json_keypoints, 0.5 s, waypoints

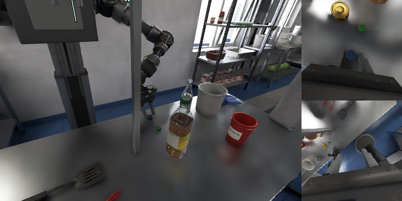R 459 39 542, 0 0 -100, -47 -88 0, 62. L 468 341 28, 49 10 -87, 20 -98 0, 45. Camera 1049 5 533, -74 43 -52, 48 88 5
{"right": {"points": [459.0, 39.0, 661.9, 478.5, 75.2, 541.8, 440.1, 2.2, 541.9]}, "left": {"points": [409.4, 328.9, 132.0, 474.9, 308.8, 28.2, 461.7, 372.8, 28.0]}}

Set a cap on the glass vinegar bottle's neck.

{"right": {"points": [459.0, 38.6, 661.9, 478.5, 74.8, 541.9, 440.0, 1.9, 542.0]}, "left": {"points": [411.8, 329.6, 124.0, 472.7, 331.6, 20.1, 468.6, 351.5, 20.1]}}
